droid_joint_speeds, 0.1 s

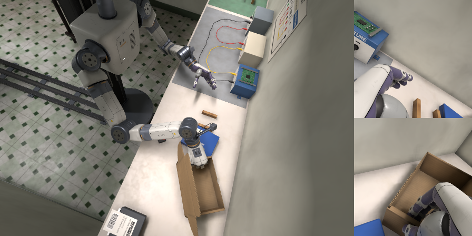R joints 50 27 -25 82 12 -91 68, 710 -312 871, 21 18 -96, 65 -76 1, 4, tips 16 37 124, 20 57 126, 4 56 125, -12 55 122, -27 53 109. L joints 18 22 -27 125 10 -56 103, 566 52 929, 46 -84 -29, -87 -49 5, 96, tips 15 12 123, 21 -106 124, 4 -106 125, -13 -107 122, -28 -104 102. Torso joints 594. Base. Camera 601 -575 1720, -10 43 -90, 90 42 10

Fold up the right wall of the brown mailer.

[-0.42, 0.47, 0.32, 0.56, 0.61, 0.13, -0.55, 1.00, 0.000, 0.000, 0.000, 0.000, 0.000, 0.000, 0.000, 0.000, 0.000, 0.000, 0.000, 0.000, 0.000, 0.000, 0.000, 0.01, 0.00, 0.00, 0.00, 0.01, -0.01, 0.00, 0.00, 0.000, 0.000, 0.000, 0.000, 0.000, 0.000, 0.000, 0.000, 0.000, 0.000, 0.000, 0.000, 0.000, 0.000, 0.000, -0.003, 0.000, 0.000, 0.00]
